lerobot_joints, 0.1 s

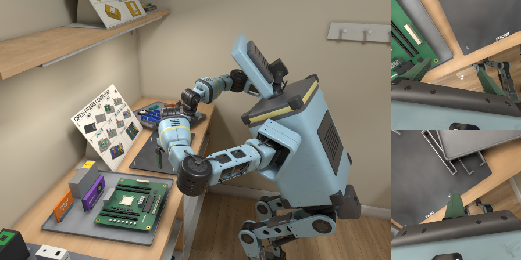R joints 136 -6 -99 71 -80 84 -100, 531 96 73, 10 -1 -99, -8 -100 0, 0. L joints 138 73 -92 118 -80 99 -153, 430 363 106, -1 0 -100, -34 -94 0, 110. Torso joints 317. Base. Camera -132 1111 786, 45 -74 -50, -85 -53 2
{"right_j1.pos": 136.3, "right_j2.pos": -5.7, "right_j3.pos": -99.3, "right_j4.pos": 70.5, "right_j5.pos": -79.7, "right_j6.pos": 83.6, "right_j7.pos": -100.4, "right_grip.pos": 0, "left_j1.pos": 137.8, "left_j2.pos": 72.9, "left_j3.pos": -91.6, "left_j4.pos": 118.5, "left_j5.pos": -79.8, "left_j6.pos": 99.2, "left_j7.pos": -153.3, "left_grip.pos": 100, "t1.pos": 317.0, "forward.pos": 0.0, "left.pos": 0.0, "turn_left.pos": 0.0}

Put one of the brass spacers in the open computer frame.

{"right_j1.pos": 136.6, "right_j2.pos": -2.9, "right_j3.pos": -99.8, "right_j4.pos": 67.9, "right_j5.pos": -76.9, "right_j6.pos": 86.4, "right_j7.pos": -85.9, "right_grip.pos": 24, "left_j1.pos": 137.7, "left_j2.pos": 72.9, "left_j3.pos": -91.6, "left_j4.pos": 118.4, "left_j5.pos": -79.8, "left_j6.pos": 99.2, "left_j7.pos": -153.3, "left_grip.pos": 100, "t1.pos": 316.9, "forward.pos": 0.0, "left.pos": 0.0, "turn_left.pos": 0.0}
